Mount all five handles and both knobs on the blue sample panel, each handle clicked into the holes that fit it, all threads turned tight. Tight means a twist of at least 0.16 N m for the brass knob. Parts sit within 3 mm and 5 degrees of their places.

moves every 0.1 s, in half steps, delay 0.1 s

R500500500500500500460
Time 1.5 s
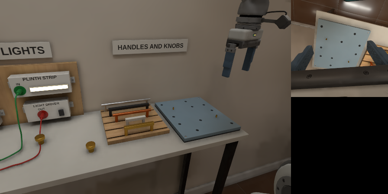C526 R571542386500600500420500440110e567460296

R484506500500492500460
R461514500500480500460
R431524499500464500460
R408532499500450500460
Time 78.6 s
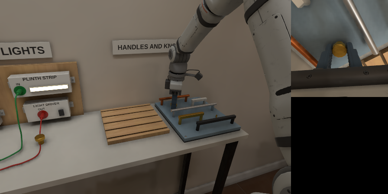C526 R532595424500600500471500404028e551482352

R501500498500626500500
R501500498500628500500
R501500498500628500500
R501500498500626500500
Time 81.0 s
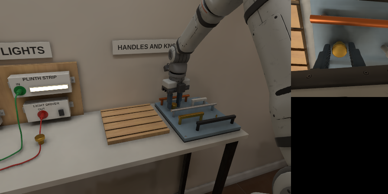C526 R532595424500600500589500547038e551482352

R500500500500492500500
R500500500500450500500
R500500500500404500500
R500498500500378500500
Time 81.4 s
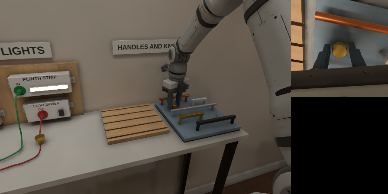C526 R532595424500600500576500565037e551482352

R500498500500374500500
R500500500499374502500
R500500500499374502500
R500500500500374500500
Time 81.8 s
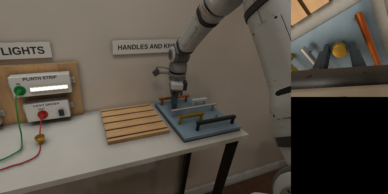C526 R532595424500600500497500600037e551482352

R500498500500374500500
R501500498500374500500
R500500500500374500500
R500500500500374500500
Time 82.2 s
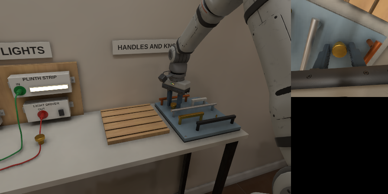C526 R532595424500600500420500560037e551482352

R500498500500372500500
R500500500500372500500
R500500500500374500500
R500500500500374500500
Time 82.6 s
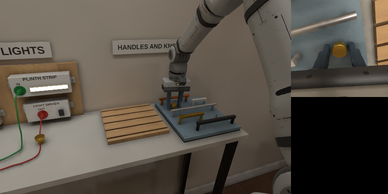C526 R532595424500600500403500474037e551482352

R500500500500374500500
R501500498500374500500
R501500498500374500500
R500498500500374500500
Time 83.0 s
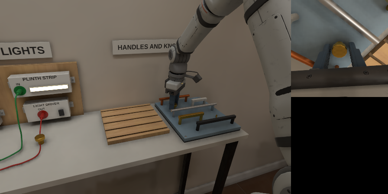C526 R532595424500600500460500408037e551482352

R500498500500374500500
R500500500500374500500
R500500500500382500484
R500500500500422500500
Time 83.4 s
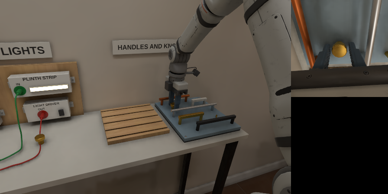C526 R532595424500600500546500411037e551482352

hold
hold
hold
hold
R500500500500508500492
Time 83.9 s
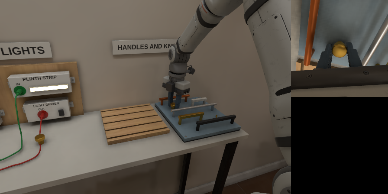C526 R532595424500600500566500425028e551482352

R500500500500550500500
R500500500500596500500
R500500500500620500500
R500500500500626500500
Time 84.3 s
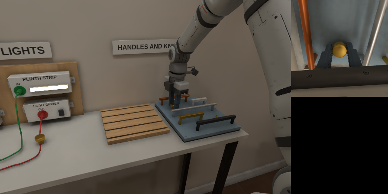C526 R532595424500600500537500407028e551482352

R500500500500626500500
R500500500500626500500
R500500500500626500500
R500500500500628500500
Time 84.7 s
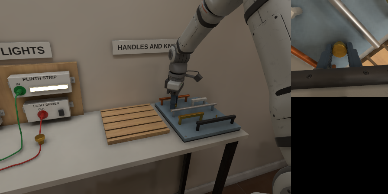C526 R532595424500600500451500413028e551482352

R501500498500628500500
R501500498500626500500
R501500498500626500500
R501500498500626500500
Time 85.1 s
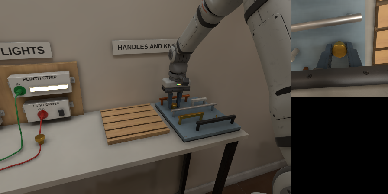C526 R532595424500600500401500484028e551482352

R500500500500626500500
R500500500500626500500
R500500500500628500500
R500500500500628500500
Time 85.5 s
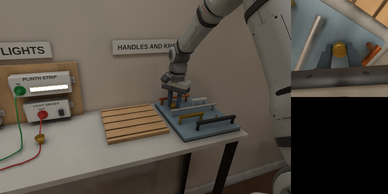C526 R532595424500600500426500567028e551482352

R500500500500626500500
R500500500500626500500
R500500500500626500500
R500500500500626500500
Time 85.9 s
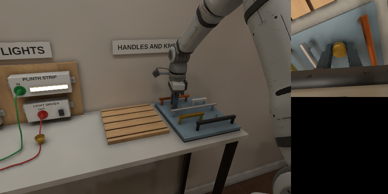C526 R532595424500600500507500600028e551482352

R500500500500626500500
R500500500500618500500
R500500500500578500500
R500500500500532500500
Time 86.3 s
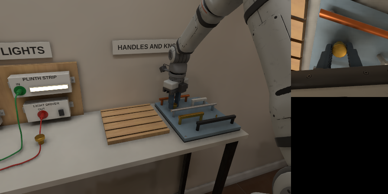C526 R532595424500600500581500559028e551482352

hold
hold
R500500500500500500510
R500500500500500500509
hold
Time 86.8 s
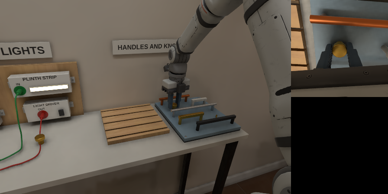C526 R532595424500600500588500547028e551482352

hold
R500500500500492500500
R500498500500450500500
R500498500500404500500
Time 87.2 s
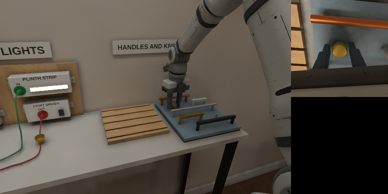C526 R532595424500600500586500551037e551482352

R500500500500380500500
R500500500500374500500
R500500500500374500500
R500500500499374502500
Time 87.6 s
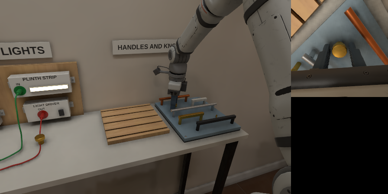C526 R532595424500600500519500598037e551482352

R501500498499374502500
R501500498500372500500
R500498500500372500500
R500498500500374500500
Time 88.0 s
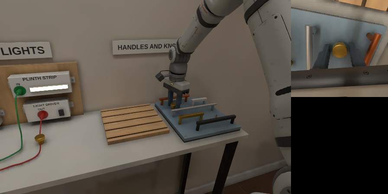C526 R532595424500600500435500576037e551482352

R500500500500374500500
R500500500500374500500
R500500500500374500500
R500500500500374500500
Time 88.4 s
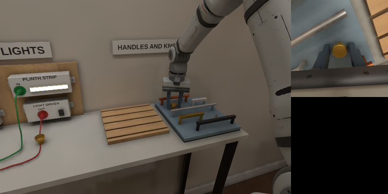C526 R532595424500600500400500496037e551482352

R500500500500374500500
R500500500500374500500
R500500500500374500500
R501498498500374500500
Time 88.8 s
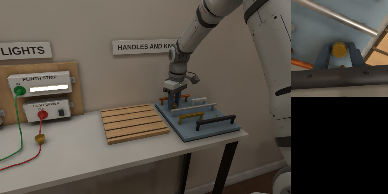C526 R532595424500600500440500420037e551482352

R501498498500372500500
R500500500500372500500
R500500500500374500500
R500500500500382500484
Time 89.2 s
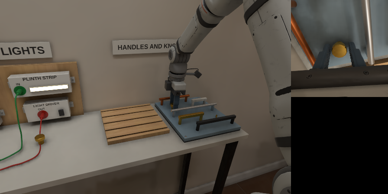C526 R532595424500600500526500404037e551482352

R500500500502424501500
R500500500500470500500
hold
R500498500500500500500
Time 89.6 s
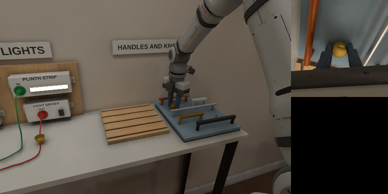C526 R532595424500600500566500425029e551482352

hold
R500498500500508500492
R500498500500550500500
R500498500500596500500
R500498500500620500500
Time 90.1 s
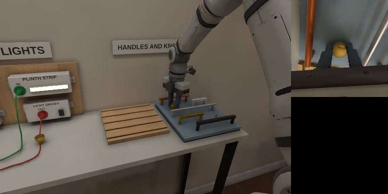C526 R532595424500600500555500417028e551482352

R500498500500626500500
R500498500500626500500
R500498500500626500500
R500498500500626500500
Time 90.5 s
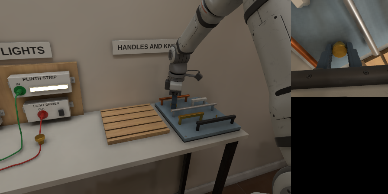C526 R532595424500600500472500404028e551482352

R501498498500628500500
R501498498500628500500
R501498498500626500500
R501498498500626500500
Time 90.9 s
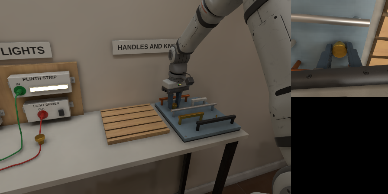C526 R532596424500600500407500463028e551482352

R501498498500626500500
R500498500500626500500
R500498500500626500500
R500498500500628500500
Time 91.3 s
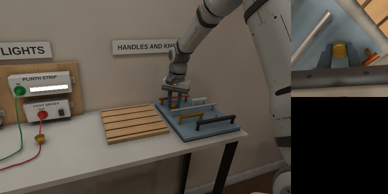C526 R532596424500600500413500549028e551482352

R500498500500628500500
R500498500500626500500
R500498500500626500500
R500498500500626500500
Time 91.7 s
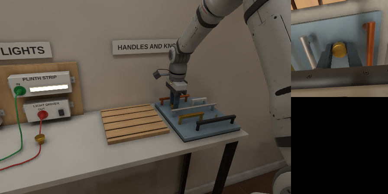C526 R532596424500600500484500599028e551482352

R500498500500622500500
R500498500500604500500
R500498500500580500500
R500498500500546500500
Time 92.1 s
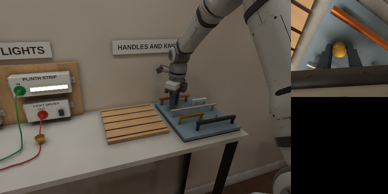C526 R532596424500600500562500578029e551482352

R500500500500520500500
hold
hold
R500500500500502500510
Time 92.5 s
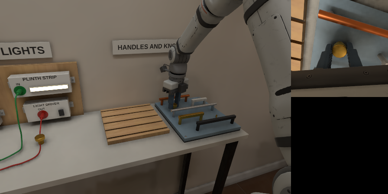C526 R532596424500600500577500564028e551482352

R500500500500502500503
R500500500500500500508
hold
R501496498500500500506
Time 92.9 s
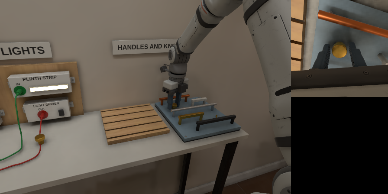C526 R532596424500600500577500564038e551482352

R501472498
R495446497
R472424484
R445422468500498500493
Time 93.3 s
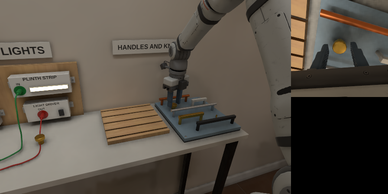C526 R532590424500600500577500564044e552480349

R412446448500488500500
R390478438500472500500
R377498437500440500500
R374500442500410500500
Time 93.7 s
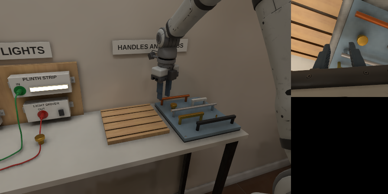C526 R516579414500600500571500571037e547475340

R376500446499392502500
R375500448497386501500
R375498448500382500500
R374498450500382500500
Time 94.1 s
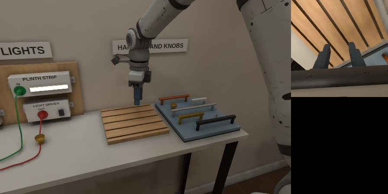C526 R490579403500600500508500600037e536476336

R375498448499384502500
R374500450499384502500
R375500448499384502500
R375498448500384500500
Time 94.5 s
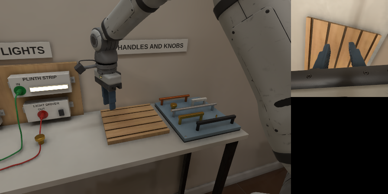C526 R464579392500600500431500572037e524480333

R375498448500384500500
R375500448499384502500
R377500449499384502500
R379502450499386502500
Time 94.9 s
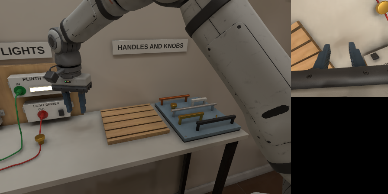C526 R439579381500600500400500498037e510488331

R388518453500396500500
R407540462500414500500
R444550477500448500500
R479548492499478502500
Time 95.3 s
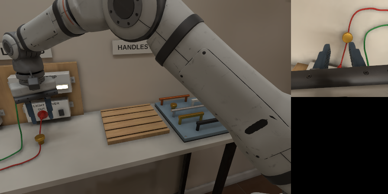C526 R416582371501600500427501431037e495501329

R498528499
hold
hold
hold
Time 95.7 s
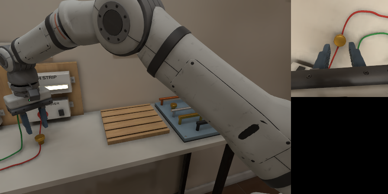C526 R413589370500600500434500425037e492504329

hold
hold
R500524500
R501548498
R501558498
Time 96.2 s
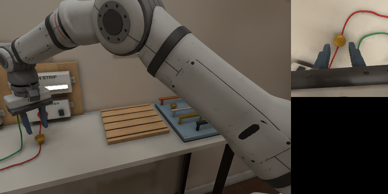C526 R413590370500600500434500425037e492505330

R498546499
R501526498
hold
hold
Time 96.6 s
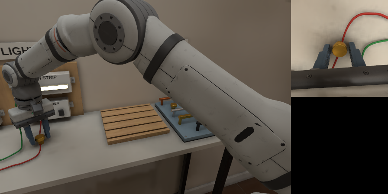C526 R413600370500600500434500425037e490508331

R500498500500500500485
hold
hold
hold
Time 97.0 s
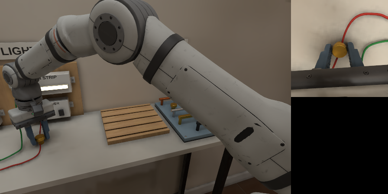C526 R413600370500600500434500425029e490508331

hold
R500500500500500500492
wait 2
R500474500
R501444498
R505410491
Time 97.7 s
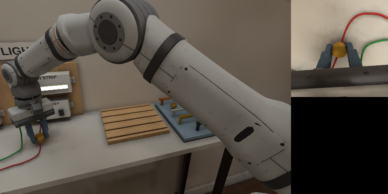C526 R413597370500600500434500425028e490508330

R516396484500496500500
R554414495500482500500
R598446511500468500500
R625476527500458500500
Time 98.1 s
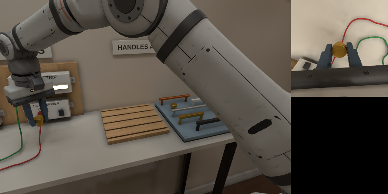C526 R420580368500600500441500420028e497497327

R631490530501454498500
R632500531501454498500
R633500534499454497500
R634498537498454499500
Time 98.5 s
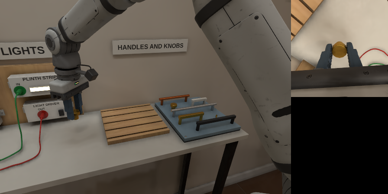C526 R447578375499600500469500405028e514482326

R632498536500452500500
R633500534501452498500
R635498535501452498500
R632498536501454498500
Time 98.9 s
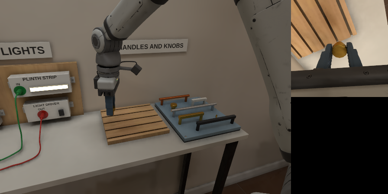C526 R475578382500600500502500400028e530473326

R632498536501454498500
R633500534501454498500
R634500537501452498500
R634498537500452500500
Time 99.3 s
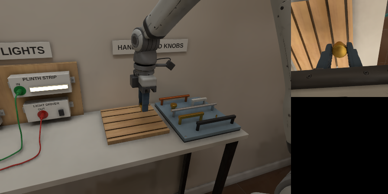C526 R502578390499600500535500406028e543469325

R632498536500454500500
R632498536501454498500
R634500537501452498500
R633498538501452498500
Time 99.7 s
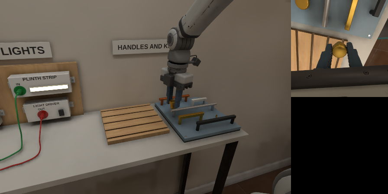C526 R529578397499600500564500423028e554466325

R633500538501454498500
R633500538501454498500
R633502538501454498500
R625508536501456498500
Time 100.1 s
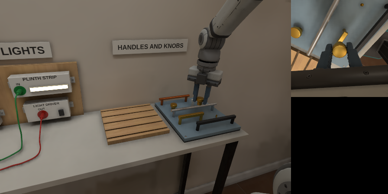C526 R556578404499600500585501448028e562467328

R607520530501462498500
R570532520501474498500
R533540510
R509528505
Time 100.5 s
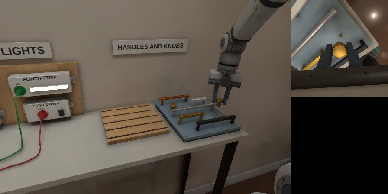C526 R575583409499600500595501469028e570469334

hold
hold
hold
hold
hold
